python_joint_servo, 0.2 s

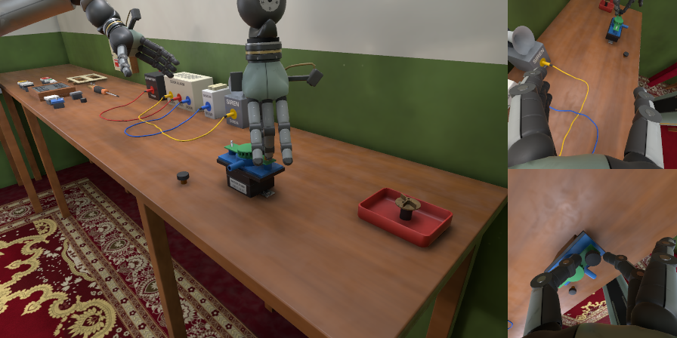R joints 123 20 -128 101 -65 28 -74, 527 -147 103, -5 -8 -100, -52 -85 9, 33, tips 0 -26 145, 23 96 135, 0 24 147, -23 101 130. L joints 20 81 -4 109 -69 37 147, 485 319 190, 24 -77 -59, -93 -37 9, 126, tips 0 76 145, 23 -74 147, 0 -74 147, -23 -74 147. Torso joints 613. Base. Camera 198 -604 335, 49 75 -44, 82 -56 -5
right.servo_j([2.153, 0.349, -2.230, 1.754, -1.141, 0.480, -1.294])
right.gripper.move(0.033)
right.move_thumb(0.000, -0.026, 0.145)
right.move_index(0.023, 0.096, 0.135)
right.move_middle(0.000, 0.024, 0.147)
right.move_ring(-0.023, 0.101, 0.130)
left.servo_j([0.342, 1.419, -0.076, 1.895, -1.196, 0.641, 2.573])
left.gripper.move(0.126)
left.move_thumb(0.000, 0.076, 0.145)
left.move_index(0.023, -0.074, 0.147)
left.move_middle(0.000, -0.074, 0.147)
left.move_ring(-0.023, -0.074, 0.147)
torso.move(0.613)
base.move(0.000, 0.000, 0.000)

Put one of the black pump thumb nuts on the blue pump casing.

right.servo_j([2.164, 0.348, -2.225, 1.793, -1.139, 0.426, -1.729])
right.gripper.move(0.032)
right.move_index(0.023, 0.100, 0.131)
right.move_ring(-0.023, 0.103, 0.129)
left.servo_j([0.346, 1.419, -0.078, 1.895, -1.198, 0.642, 2.574])
